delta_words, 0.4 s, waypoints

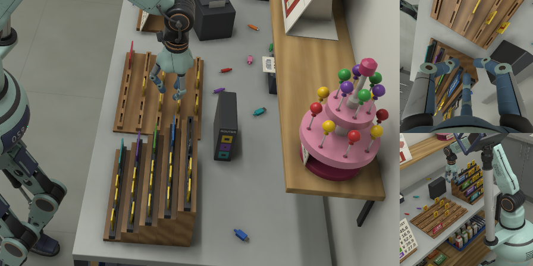R 45 1102 1171, 0 100 0, 100 0 -4, 30, tips 0 -23 147, 20 12 146, -20 12 147. Base. Camera 2132, 8 73 68, 99 -11 0

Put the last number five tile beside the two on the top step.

R left 20 down 61 away 95 tipaway 0 close 1t500500500i500500500m500500499
